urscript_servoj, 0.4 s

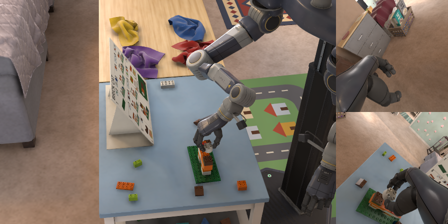R joints 5 57 -80 95 20 -106 94, 457 24 921, -1 1 -100, 95 -32 -1, 24, tips 15 27 124, 24 66 125, 5 66 125, -10 43 56, -22 42 50. L joints 107 23 -66 129 24 -98 7, 330 415 962, 0 0 -100, -86 -50 0, 43, tips 15 -18 124, 23 -75 125, 7 -76 125, -10 -41 66, -21 -39 60. Torso joints 603. Base. Camera 1122 1008 2138, -34 -66 -66, -89 46 -1
servoj([0.0839, 1.0022, -1.3988, 1.6516, 0.3567, -1.8455, 1.6419]) # right
rq_move(190) # right
set_thumb([0.015, 0.027, 0.124]) # right
set_index([0.024, 0.066, 0.125]) # right
set_middle([0.005, 0.066, 0.125]) # right
set_ring([-0.010, 0.043, 0.056]) # right
set_little([-0.022, 0.042, 0.050]) # right
servoj([1.8727, 0.3964, -1.1600, 2.2539, 0.4212, -1.7093, 0.1196]) # left
rq_move(141) # left
set_thumb([0.015, -0.018, 0.124]) # left
set_index([0.023, -0.075, 0.125]) # left
set_middle([0.007, -0.076, 0.125]) # left
set_ring([-0.010, -0.041, 0.066]) # left
set_little([-0.021, -0.039, 0.060]) # left
set_torso([0.603])
set_base([0.000, 0.000, 0.0000])

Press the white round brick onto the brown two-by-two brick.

servoj([0.0892, 0.9510, -1.4634, 1.6012, 0.3020, -1.7760, 1.6716]) # right
rq_move(230) # right
set_thumb([0.015, 0.044, 0.118]) # right
set_index([0.023, 0.058, 0.123]) # right
set_middle([0.005, 0.056, 0.122]) # right
set_ring([-0.011, 0.043, 0.056]) # right
servoj([1.8739, 0.3951, -1.1605, 2.2535, 0.4209, -1.7085, 0.1186]) # left
rq_move(140) # left
set_little([-0.021, -0.039, 0.059]) # left
set_base([0.000, 0.000, 0.0005])
